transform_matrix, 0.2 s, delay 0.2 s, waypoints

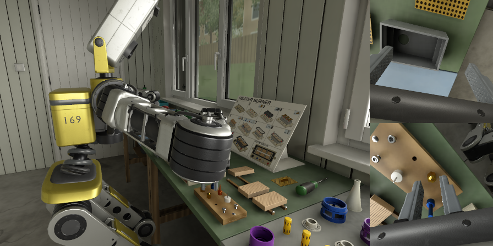R 294 -264 59, 0 0 -100, -88 47 0, 26. L 289 346 62, 0 0 -100, -100 -2 0, 110. Base. Camera -6 -779 398, 38 89 -23, 92 -39 -1
right matrix: -0.471 -0.882 0.002 0.294 -0.882 0.471 0.001 -0.264 -0.001 -0.002 -1.000 0.059; gripper: 0.026
left matrix: 0.018 -1.000 0.000 0.289 -1.000 -0.018 -0.001 0.346 0.001 0.000 -1.000 0.062; gripper: 0.110
base: 0.000 0.000 0.000

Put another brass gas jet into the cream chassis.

right matrix: -0.486 -0.874 0.001 0.293 -0.874 0.486 0.001 -0.263 -0.001 -0.001 -1.000 0.060
left matrix: 0.014 -1.000 0.001 0.289 -1.000 -0.014 -0.001 0.346 0.001 -0.001 -1.000 0.063
